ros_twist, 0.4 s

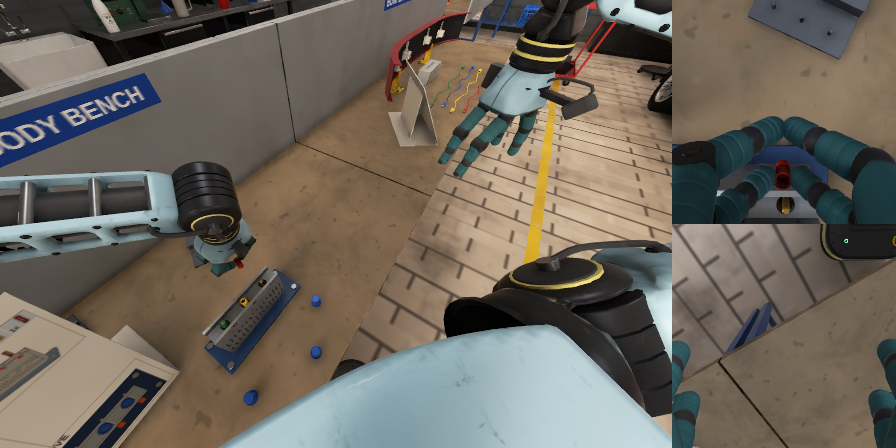R 314 -421 328, 0 0 -100, 0 100 0, 112, tips 19 -66 131, 19 66 131, -19 66 131, -19 -66 131. L 424 57 166, 31 17 -94, 50 -86 1, 0, tips 19 6 130, 19 -7 130, -19 -13 131, -19 11 131. Base. Camera 120 -35 568, 55 -27 -79, -45 -90 0

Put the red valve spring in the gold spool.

right_twist: {linear: {x: 0.000, y: -0.001, z: 0.000}, angular: {x: 0.00, y: 0.00, z: 0.00}}
right_gripper: {position: 0.112}
right_thumb: {thumb_x: 0.000, thumb_y: 0.000, thumb_z: 0.000}
right_index: {index_x: 0.000, index_y: 0.000, index_z: 0.000}
right_middle: {middle_x: 0.000, middle_y: 0.000, middle_z: 0.000}
right_ring: {ring_x: 0.000, ring_y: 0.000, ring_z: 0.000}
left_twist: {linear: {x: -0.054, y: -0.037, z: -0.036}, angular: {x: 0.00, y: 0.00, z: 0.00}}
left_gripper: {position: 0.000}
left_thumb: {thumb_x: 0.000, thumb_y: 0.000, thumb_z: 0.000}
left_index: {index_x: 0.000, index_y: 0.000, index_z: 0.000}
left_middle: {middle_x: 0.000, middle_y: 0.000, middle_z: 0.000}
left_ring: {ring_x: 0.000, ring_y: 0.000, ring_z: 0.000}
cmd_vel: {linear: {x: 0.000, y: 0.000}, angular: {z: 0.000}}
